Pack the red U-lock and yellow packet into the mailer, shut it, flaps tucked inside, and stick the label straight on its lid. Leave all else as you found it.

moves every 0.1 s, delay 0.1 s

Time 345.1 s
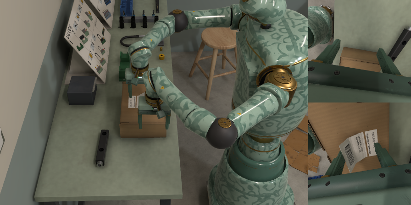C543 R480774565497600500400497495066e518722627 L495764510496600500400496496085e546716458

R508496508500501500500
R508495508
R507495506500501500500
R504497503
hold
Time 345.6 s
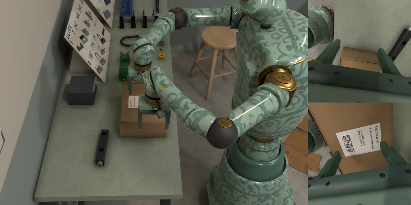C543 R482773568497600500400497496090e517721632 L495764510496600500400496496085e546716458

hold
R500505500500500500476e500507499
R499511500
R498518500
R497521500
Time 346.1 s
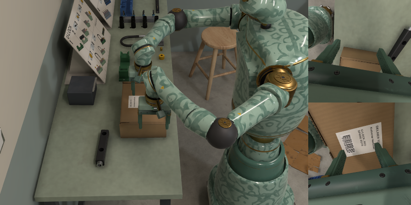C543 R483774568497600500400497496066e517724632 L495764510496600500400496496085e546716458

R498519500
R499515500
R500511500
R500506500
R500505500
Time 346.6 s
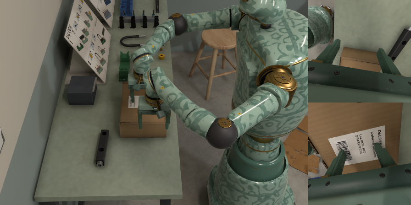C543 R481784568498600500400498496066e518729632 L495764510496600500400496496085e546716458

R500504500
R501498500
R501492500
R500489500
R501491500500500500460
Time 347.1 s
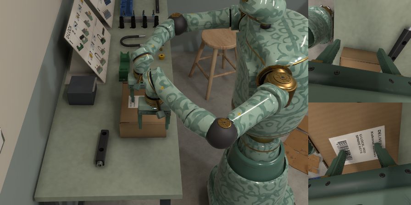C543 R481782568498600500400498496066e517728632 L494764510496600500400496496085e546716458

R501496500500500500460
R500500500500500500460
R500502500500500500483
R501504500
R501506501
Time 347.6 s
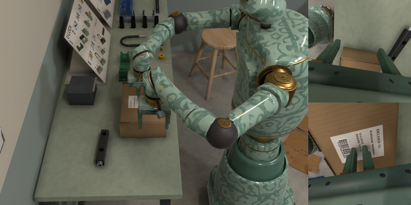C543 R481781568498600500400498496014e517727631 L494764510496600500400496496085e546716458

R500508501
R500508500
R501506500
hold
hold
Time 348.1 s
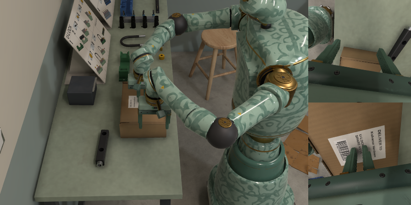C543 R481784568497600500400497496014e518729632 L495764510496600500400496496085e546716458

R501495500
R501484501500500500508
R504472507
R508468515500500500521e500485518
R513474526
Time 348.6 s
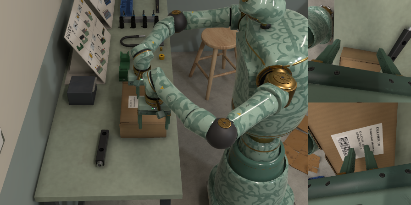C543 R482777569497600500400497496022e517724633 L494764510496600500400496496085e546716458

R517481535500500500519
R519484540
R520484540500500499518
R520484539
R518486536501500499506
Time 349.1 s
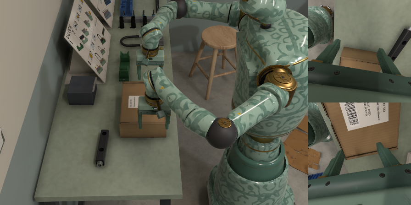C543 R490766588497600499400497496079e520719654 L495764510496600500400496496085e546716458

R513489527
R509493517
R505497508
R502499503500500500500
hold
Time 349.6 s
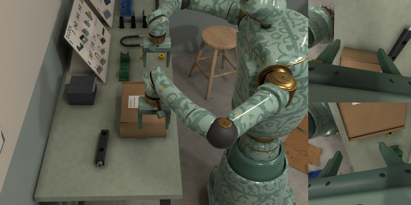C543 R496761600497600500400497496085e524716667 L495764510496600500400496496085e546716458

hold
hold
hold
hold
hold
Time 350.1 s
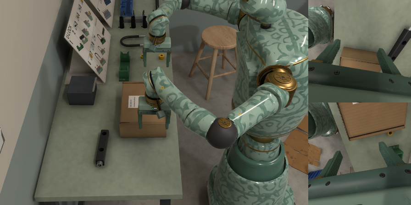C543 R496761600497600500400497496085e524717667 L495764510496600500400496496085e546716458

hold
hold
hold
hold
hold
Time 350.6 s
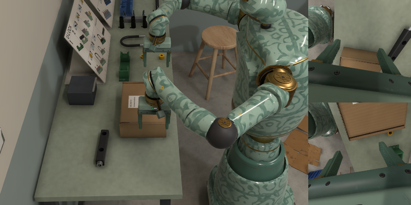C543 R496761600497600500400497496085e524716667 L495764510496600500400496496085e546716458

done
